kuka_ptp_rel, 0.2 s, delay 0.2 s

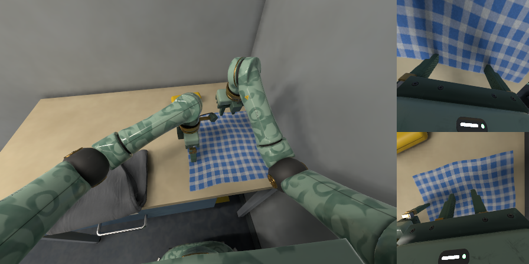R joints 47 4 -18 95 130 150 136, 577 -164 902, 30 1 -95, 5 -100 0, 37. L joints 63 4 -66 78 93 -123 19, 487 -14 813, 0 -1 -100, -100 -5 0, 108. Torso joints 289. Base. Head -6 52. Camera 161 -8 1317, 62 -6 -78, -10 -100 0

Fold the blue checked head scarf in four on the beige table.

L: PTP_REL {A1 -0.39, A2 1.91, A3 0.20, A4 1.77, A5 0.44, A6 -0.13, A7 -0.17}
